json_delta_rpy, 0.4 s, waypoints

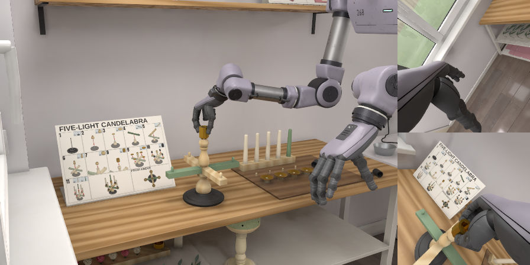R 483 -334 267, 3 3 -100, 59 -81 0, 28, tips 14 23 124, 22 66 126, 5 66 125, -12 43 55, -28 40 51. L 317 326 303, -15 17 -97, -99 4 16, 96, tips 15 12 123, 26 -105 124, 5 -106 125, -16 -106 122, -40 -102 103. Base. Camera 735 995 618, -17 -95 -26, -98 17 0

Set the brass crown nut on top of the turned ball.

{"right": {"position": {"x": 0.9, "y": -2.3, "z": -0.1}, "rotation": {"roll": -0.6, "pitch": -0.2, "yaw": -52.0}, "grip": 0.13, "thumb": {"thumb_x": 3.3, "thumb_y": 28.3, "thumb_z": -9.0}, "index": {"index_x": -0.9, "index_y": -13.0, "index_z": -4.1}, "middle": {"middle_x": 0.0, "middle_y": -11.3, "middle_z": -4.6}, "ring": {"ring_x": 0.1, "ring_y": -0.1, "ring_z": 0.2}, "little": {"little_x": 0.2, "little_y": -0.1, "little_z": 0.2}}, "left": {"position": {"x": 0.2, "y": -0.4, "z": 0.1}, "rotation": {"roll": -0.1, "pitch": 0.0, "yaw": 0.0}}, "base": {"forward": 0.1, "left": 0.1, "turn_left": 0.0}}
